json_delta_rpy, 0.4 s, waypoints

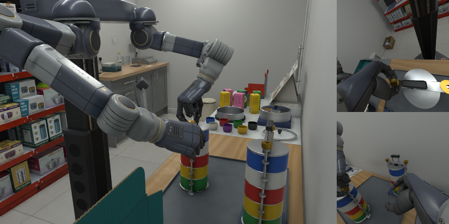R 446 -259 288, -8 71 -70, 98 20 9, 24, tips 15 19 125, 15 74 125, 6 43 74, -10 40 66, -21 39 59. L 389 -65 287, 9 7 -99, 76 64 12, 18, tips 17 -31 124, 24 -63 125, 6 -64 125, -10 -43 56, -22 -42 51. Base. Camera 660 -882 575, -38 88 -29, 92 39 -2

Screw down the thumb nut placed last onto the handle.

{"right": {"position": {"x": 0.3, "y": -0.3, "z": 0.1}, "thumb": {"thumb_x": -0.2, "thumb_y": 0.4, "thumb_z": -0.4}, "index": {"index_x": 0.2, "index_y": -0.6, "index_z": 0.0}, "middle": {"middle_x": 0.0, "middle_y": 0.3, "middle_z": -0.2}, "ring": {"ring_x": -0.1, "ring_y": 0.0, "ring_z": -0.1}, "little": {"little_x": 0.1, "little_y": 0.0, "little_z": -0.6}}, "left": {"position": {"x": -0.4, "y": -1.2, "z": 0.2}, "rotation": {"roll": 0.1, "pitch": 0.1, "yaw": -35.5}, "grip": 0.04, "thumb": {"thumb_x": -0.7, "thumb_y": -0.9, "thumb_z": -0.1}, "index": {"index_x": 0.0, "index_y": 0.5, "index_z": 0.0}, "middle": {"middle_x": 0.0, "middle_y": -0.1, "middle_z": -0.2}, "ring": {"ring_x": -0.4, "ring_y": 0.4, "ring_z": -0.1}, "little": {"little_x": 0.7, "little_y": -0.1, "little_z": 0.6}}, "base": {"forward": 0.1, "left": -0.1, "turn_left": 0.0}}
